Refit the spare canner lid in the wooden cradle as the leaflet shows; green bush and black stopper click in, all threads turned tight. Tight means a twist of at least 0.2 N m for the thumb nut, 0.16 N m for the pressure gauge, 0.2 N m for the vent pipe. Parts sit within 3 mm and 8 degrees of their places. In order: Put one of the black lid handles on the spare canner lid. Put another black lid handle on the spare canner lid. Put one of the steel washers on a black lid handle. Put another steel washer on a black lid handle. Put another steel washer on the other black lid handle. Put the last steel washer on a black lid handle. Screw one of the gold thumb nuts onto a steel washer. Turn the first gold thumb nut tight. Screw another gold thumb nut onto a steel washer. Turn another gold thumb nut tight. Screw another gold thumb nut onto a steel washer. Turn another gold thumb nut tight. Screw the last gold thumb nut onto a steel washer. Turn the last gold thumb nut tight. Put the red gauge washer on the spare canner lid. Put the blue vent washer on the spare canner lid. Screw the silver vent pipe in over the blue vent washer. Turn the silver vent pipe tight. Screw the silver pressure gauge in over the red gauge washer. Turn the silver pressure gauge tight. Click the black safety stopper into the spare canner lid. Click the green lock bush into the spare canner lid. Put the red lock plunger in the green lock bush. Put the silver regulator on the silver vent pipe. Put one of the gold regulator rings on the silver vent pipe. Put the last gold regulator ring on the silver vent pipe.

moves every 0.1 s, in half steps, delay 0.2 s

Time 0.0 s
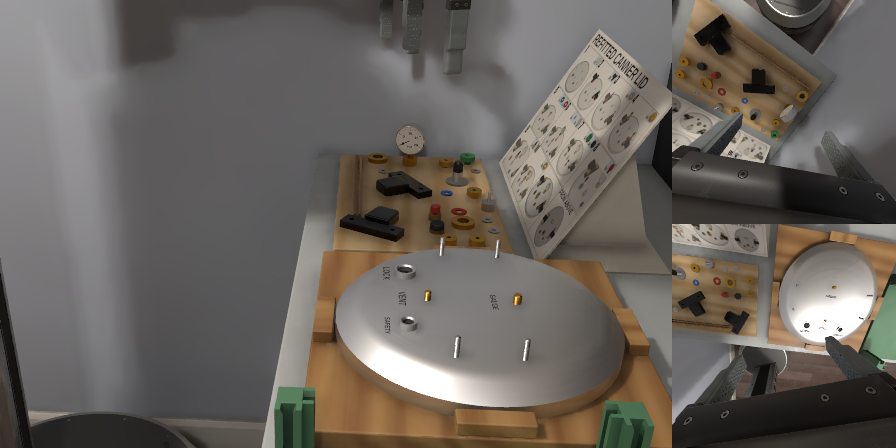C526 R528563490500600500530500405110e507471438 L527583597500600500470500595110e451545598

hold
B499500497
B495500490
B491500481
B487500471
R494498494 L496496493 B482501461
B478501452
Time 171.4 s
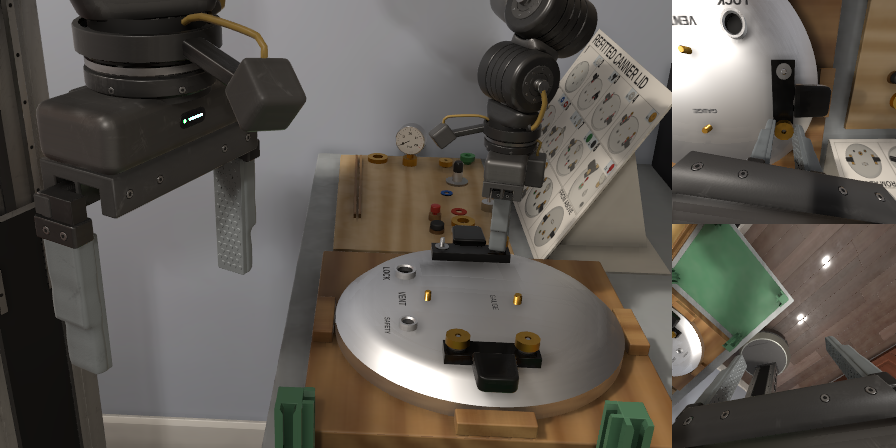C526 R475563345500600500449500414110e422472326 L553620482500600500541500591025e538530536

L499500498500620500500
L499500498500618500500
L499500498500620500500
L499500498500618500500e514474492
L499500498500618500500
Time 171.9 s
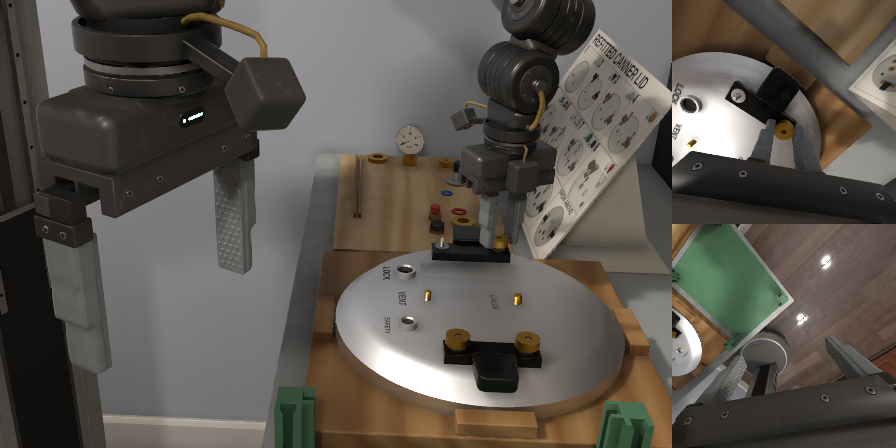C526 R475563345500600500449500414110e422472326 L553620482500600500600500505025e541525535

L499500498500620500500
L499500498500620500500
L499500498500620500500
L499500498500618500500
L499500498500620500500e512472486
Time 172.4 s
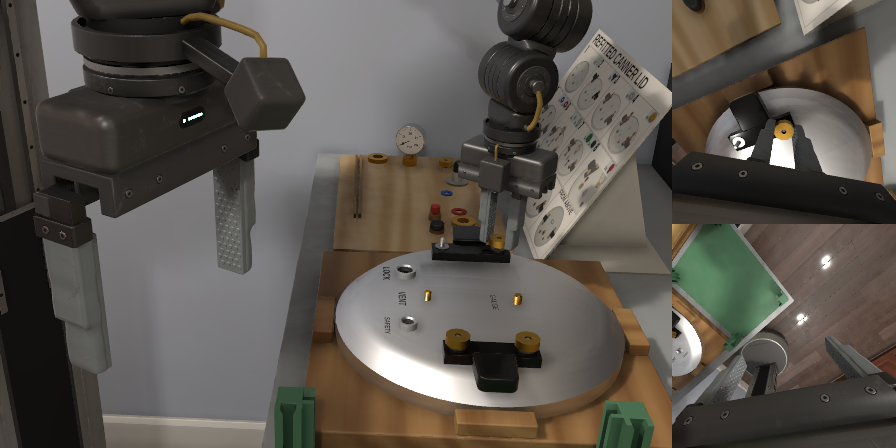C526 R475563345500600500449500414110e422472326 L553620482500600500565500424025e544519533

L499500498500618500500
L499500498500618500500
L499500498500618500500
L499500498500618500500
L499500498500618500500
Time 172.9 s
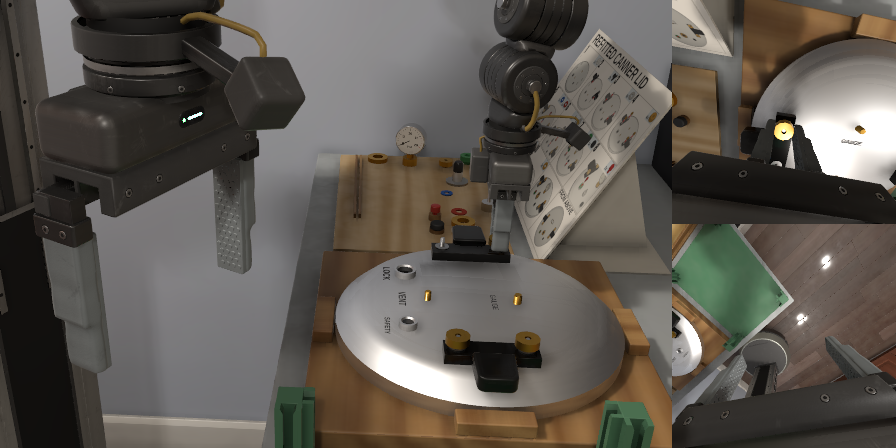C526 R475563345500600500449500414110e422472326 L553620482500600500469500405025e546513530

L499500498500618500500e510472478
L499500498500608500500
L499500498500578500500
L499500498500552500500
L499500498500542500500
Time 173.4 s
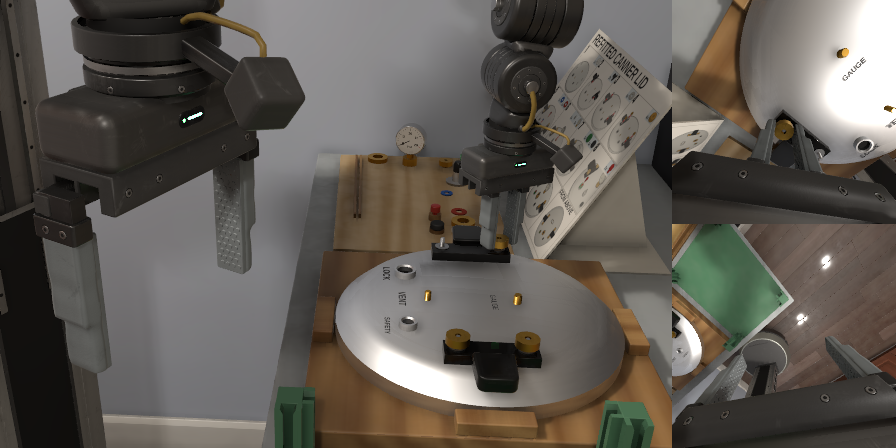C526 R475563345500600500449500414110e422472326 L553620482500600500404500472025e548507525

L500500500500540500500e500498500
L500500500500538500500
L500500500500550500500e500500500
L499500498500578500500e499504498
L499500498500594500500
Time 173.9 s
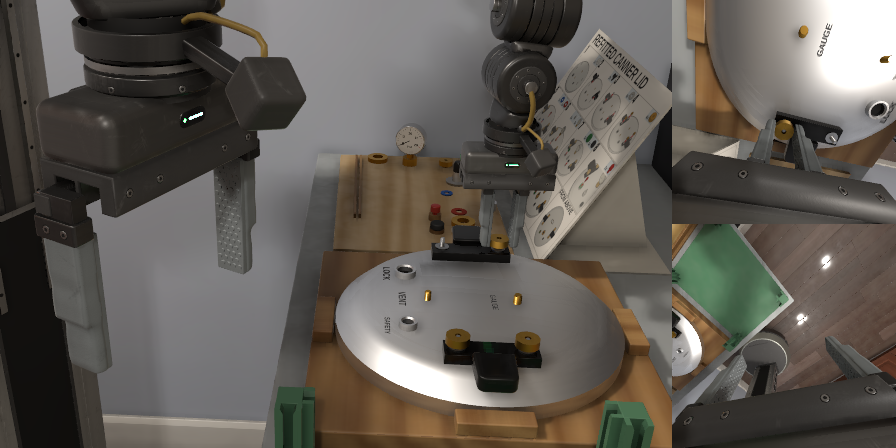C526 R475563345500600500449500414110e422472326 L553620482500600500400500509025e549506525

L499500498500586500500
L500500500500562500500e501498497
L500500500500532500500
hold
hold
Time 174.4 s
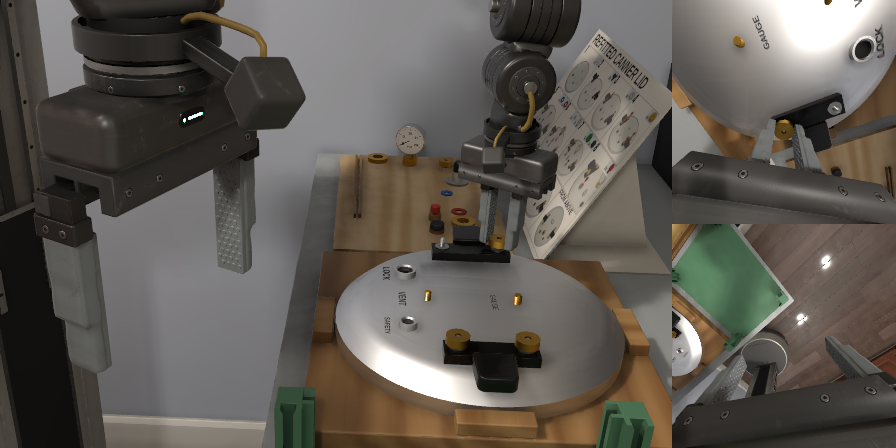C526 R475563345500600500449500414110e422472326 L553620482500600500426500567025e549506524

L500500500500498500510
L500500500500498500509
hold
L500500500
hold
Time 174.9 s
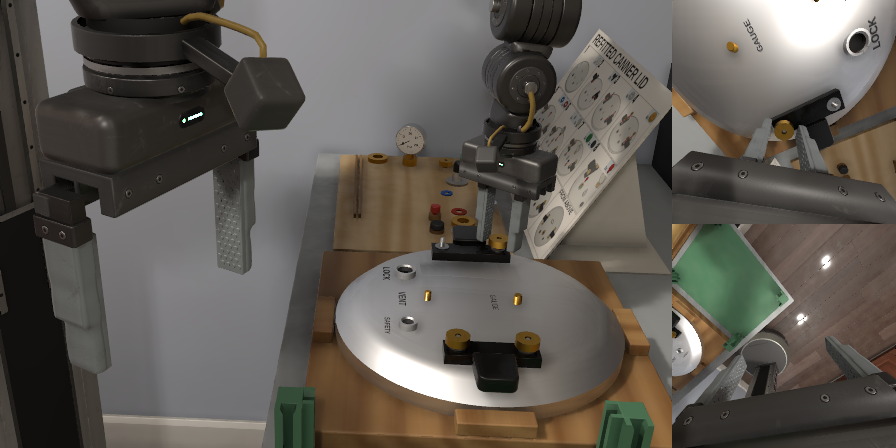C526 R475563345500600500449500414110e422472326 L553620482500600500427500568034e549506524

L500500500500482500500
L500500500500458500500
L500500500500426500500
L500500500500402500500
L498500501500388500500
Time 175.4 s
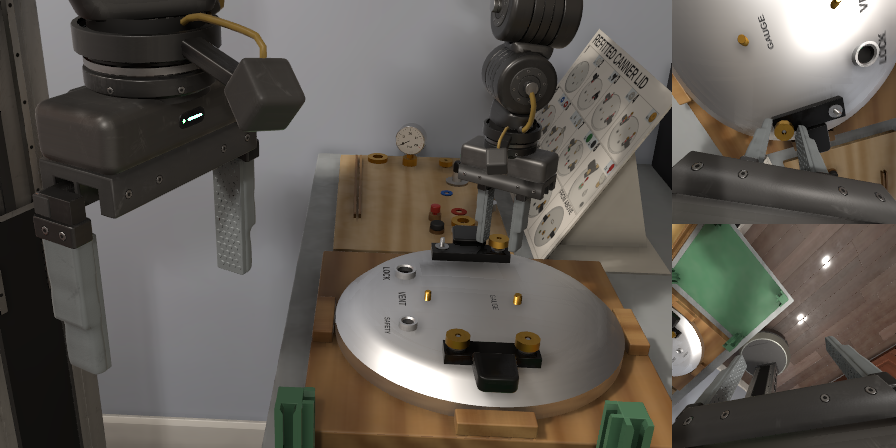C526 R475563345500600500449500414110e422472326 L553620482500600500411500546034e548508525

L500500500500382500500
L500500500500382500500
L500500500500380500500
L500500500500382500500
L500500500502380499500
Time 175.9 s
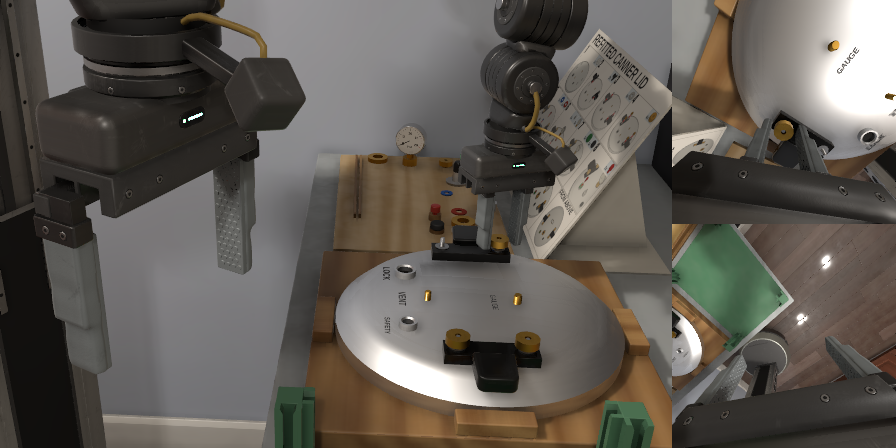C526 R475563345500600500449500414110e422472326 L553620482500600500419499442034e546514530

L498500501502382499500
L500500500500382500500e492518510
L501500502500382500500
L500500500500382500500
L500500500500382500500
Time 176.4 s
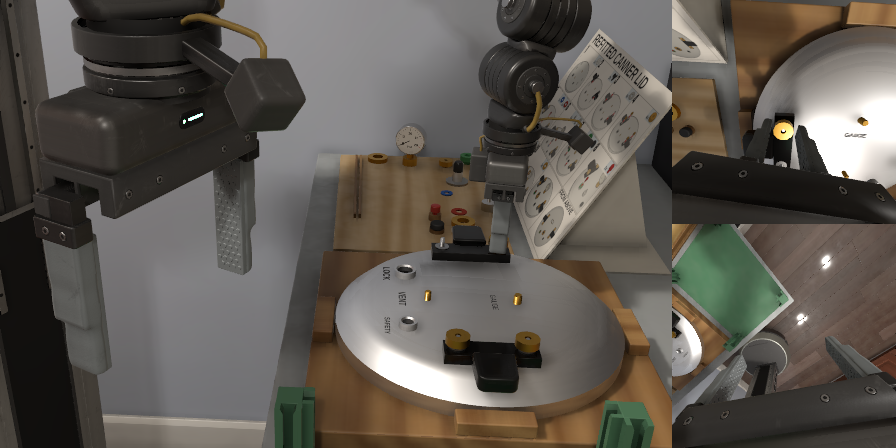C526 R475563345500600500449500414110e422472326 L553620482500600500507500400034e544520533

L500500500500382500500
L500500500500380500500
L499500498500380500500
L497500499500382500500
L498500501500382500500e490516503
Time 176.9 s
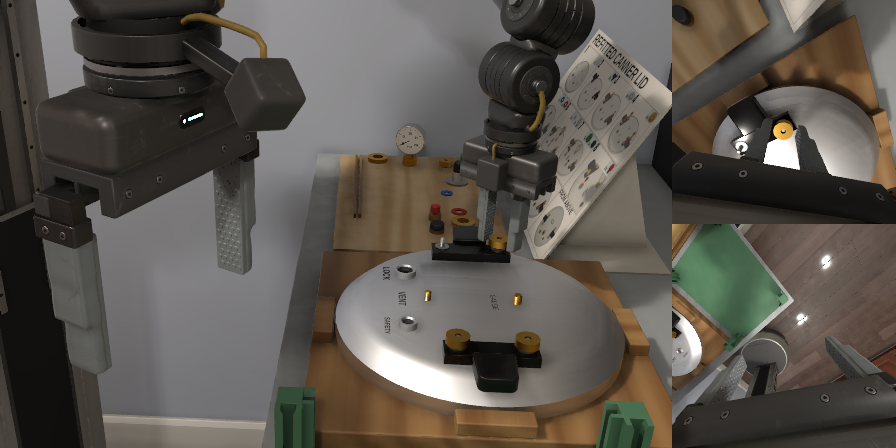C526 R475563345500600500449500414110e422472326 L553620482500600500584500445034e540526536

L500500500500380500500
L500500500500382500500
L500500500500382500500e497508499
L500500500500382500500
L502498499500382500500e502496499
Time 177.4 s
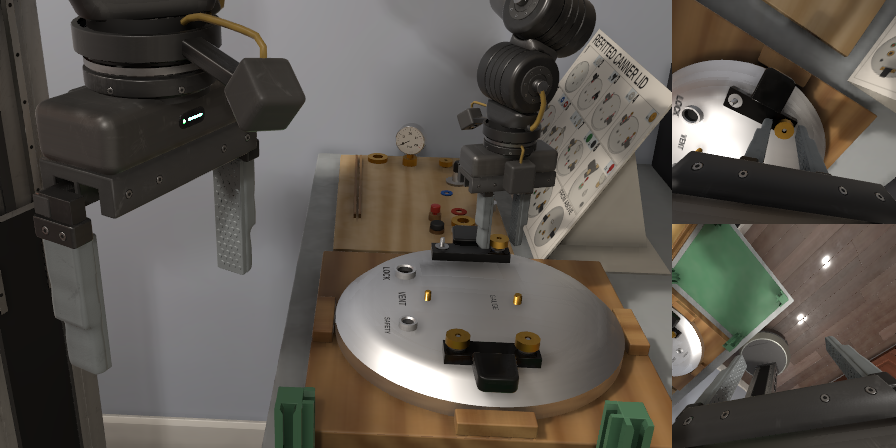C526 R475563345500600500449500414110e422472326 L553621482500600500591500542034e538530536

L498500501500384500500
L500500500500400500500
L498502501500422500481
L500500500500454500500
hold
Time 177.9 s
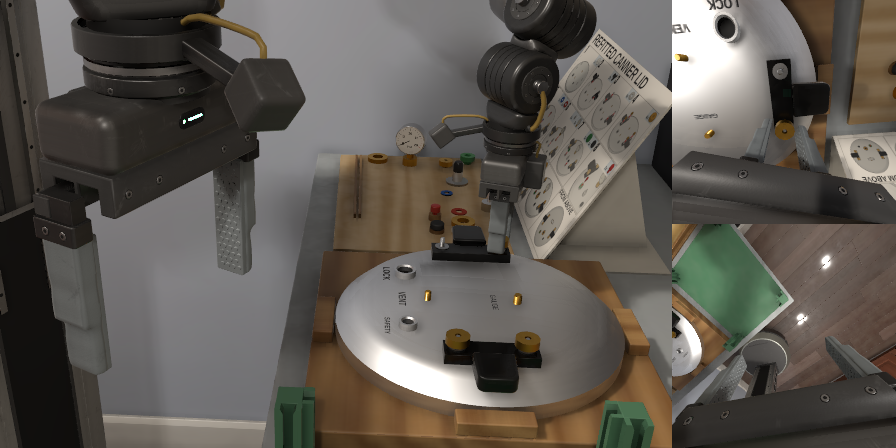C526 R475563345500600500449500414110e422471326 L553620482500600500524500597034e537532536

L499498498498496501500
L499498498500502500500
L499498498500518500500
L500498500500542500500e509486499
L499498498500574500500
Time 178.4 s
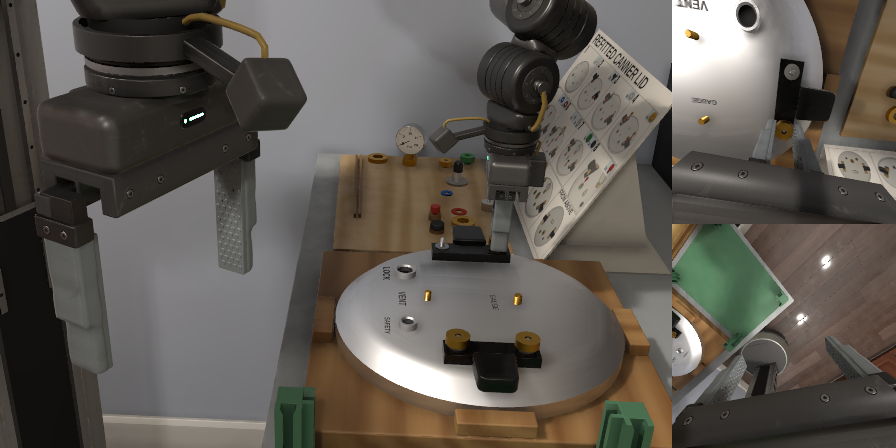C526 R475563345500600500449500414110e422471326 L553620482500600500519500598023e536532536

L499500498500600500500
L499500498500614500500
L499500498500618500500
L499500498500618500500
L499500498500618500500e515474493
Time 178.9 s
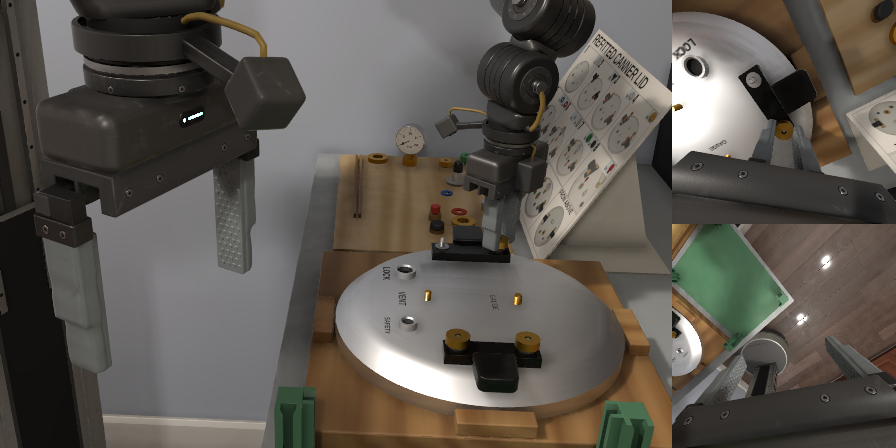C526 R475563345500600500449500414110e422471326 L553621482500600500585500553023e539528536

L499500498500620500500
L499500498500618500500
L499500498500618500500
L499500498500620500500
L499500498500618500500
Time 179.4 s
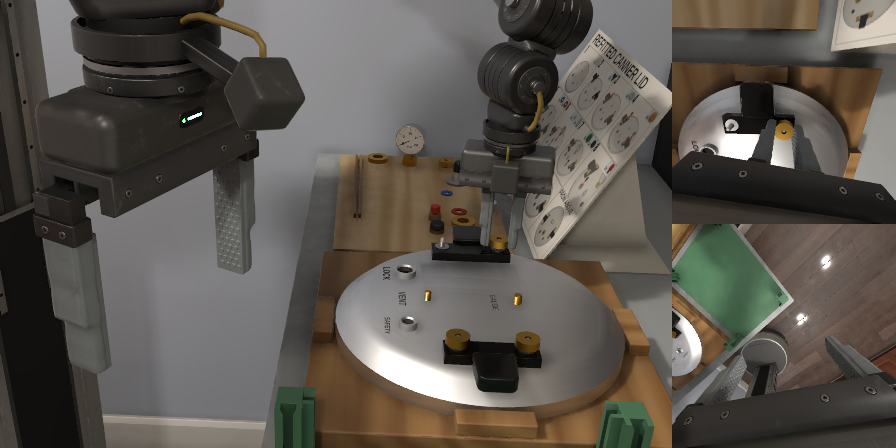C526 R475563345500600500449500414110e422471326 L553621482500600500590500456023e542522534

L499500498500620500500e514472484
L499500498500618500500
L499500498500618500500
L499500498500618500500
L499500498500620500500
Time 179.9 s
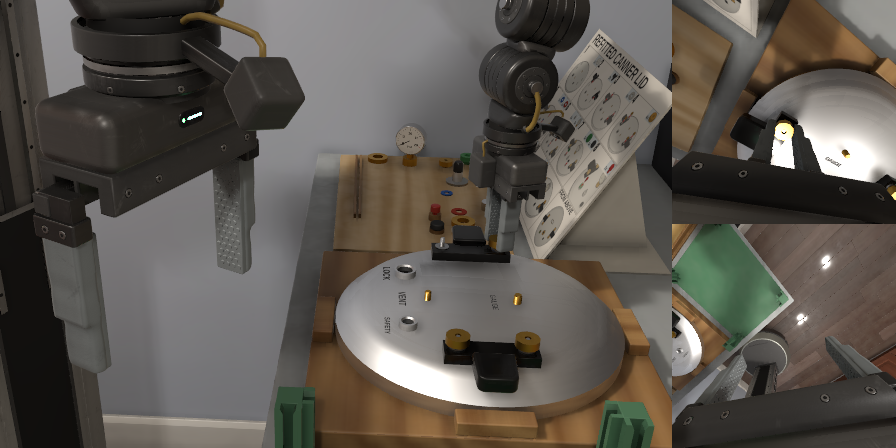C526 R475563345500600500449500414110e422472326 L553621482500600500499500400023e545516531

L499500498500618500500
L499500498500616500500
L499500498500618500500e510472478
L499500498500620500500
L499500498500618500500
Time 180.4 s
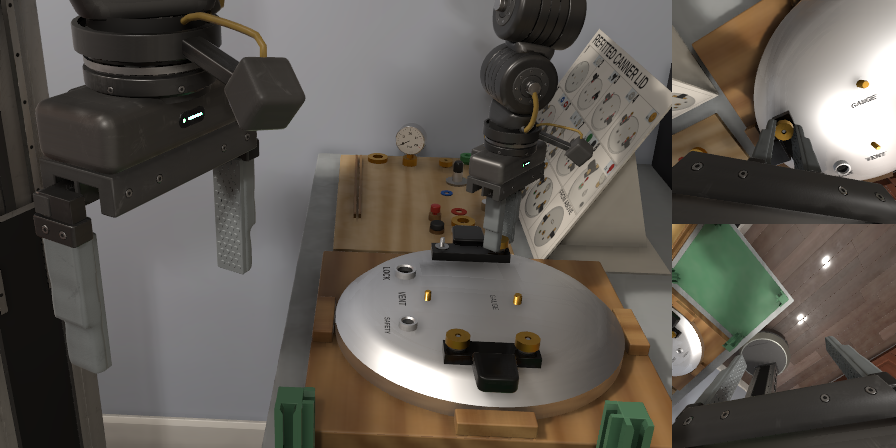C526 R475563345500600500449500414110e422472326 L553621482500600500420500440023e547510527

L499500498500620500500e504484491
L499500498500620500500e501494495
L500500500500618500500e501498497
L500500500500598500500
L500500500500576500500e499502503
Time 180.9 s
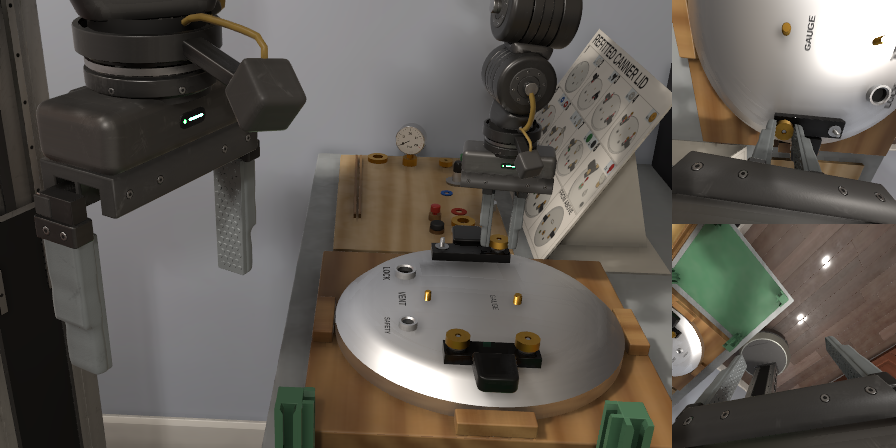C526 R475563345500600500449500414110e422472326 L553621482500600500407500538023e548507524

L499500498500546500500
hold
hold
hold
L500500500500500500510
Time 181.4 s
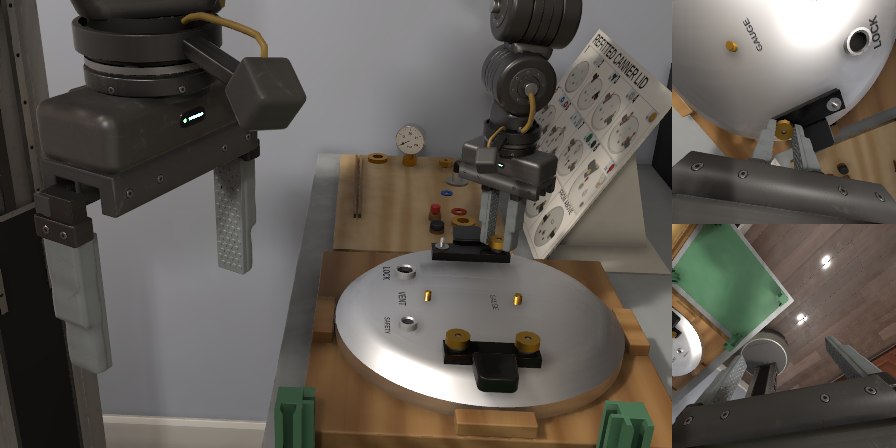C526 R475563345500600500449500414110e422472326 L553621482500600500427500568023e548507524

hold
L500500500
hold
L500500500500498500500
L500500500500480500500
L500498500500456500500
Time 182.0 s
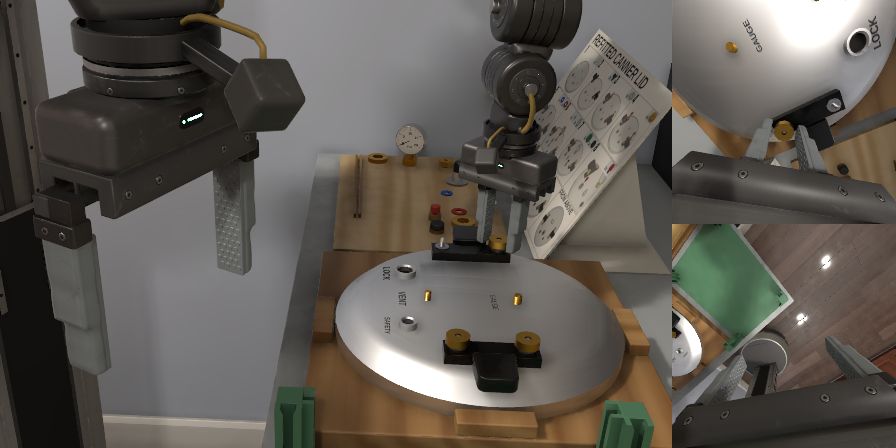C526 R475563345500600500449500414110e422472326 L553621482500600500427500568033e548507524

L501498502500424500500
L501500502500398500500
L498500501500384500500
L500500500500380500500
L500500500500380500500
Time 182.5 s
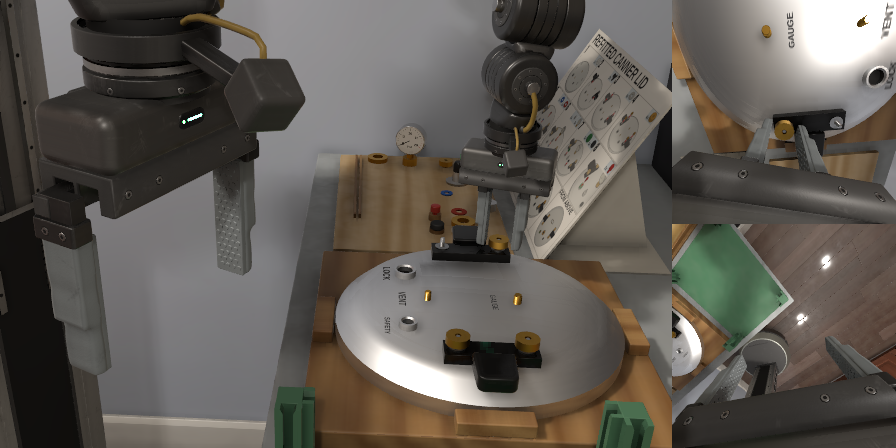C526 R475563345500600500449500414110e422472326 L553621482500600500402500517033e547511528

L500500500500380500500
L500500500502378499500
L500500500502378499500
L500500500500378500500
L498500501500378500500
